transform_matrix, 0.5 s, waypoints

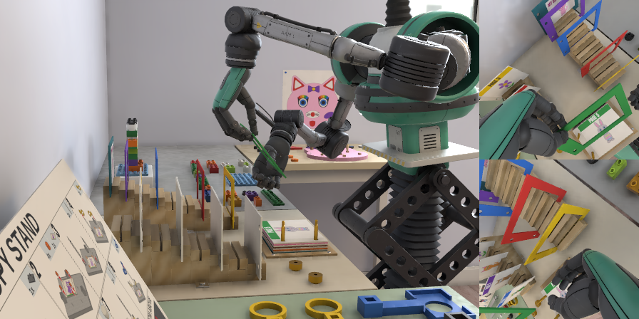R 382 59 134, 17 98 -12, 47 -19 -86, 15, tips 15 32 124, 21 62 126, 4 62 125, -13 63 122, -28 64 110. L 453 218 248, -54 -4 -84, -84 11 54, 0, tips 15 -40 124, 21 -53 125, 4 -52 125, -13 -51 122, -28 -50 109. Base. Camera 663 1334 391, -17 -97 -17, -99 17 1
right matrix: 0.866 0.470 0.172 0.382 -0.091 -0.189 0.978 0.059 0.492 -0.862 -0.121 0.134; gripper: 0.015; thumb: 0.015 0.032 0.124; index: 0.021 0.062 0.126; middle: 0.004 0.062 0.125; ring: -0.013 0.063 0.122; little: -0.028 0.064 0.110
left matrix: -0.072 -0.836 -0.544 0.453 -0.993 0.112 -0.040 0.218 0.094 0.537 -0.838 0.248; gripper: 0.000; thumb: 0.015 -0.040 0.124; index: 0.021 -0.053 0.125; middle: 0.004 -0.052 0.125; ring: -0.013 -0.051 0.122; little: -0.028 -0.050 0.109
base: 0.000 0.000 0.000

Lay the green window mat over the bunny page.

right matrix: 0.682 0.723 0.115 0.407 -0.130 -0.035 0.991 0.071 0.720 -0.690 0.070 0.189; thumb: 0.015 0.032 0.125; middle: 0.004 0.061 0.125; ring: -0.013 0.062 0.122
left matrix: -0.069 -0.816 -0.574 0.447 -0.993 0.112 -0.040 0.226 0.097 0.567 -0.818 0.242; thumb: 0.016 -0.053 0.119; index: 0.020 -0.045 0.122; middle: 0.004 -0.049 0.123; ring: -0.012 -0.050 0.121
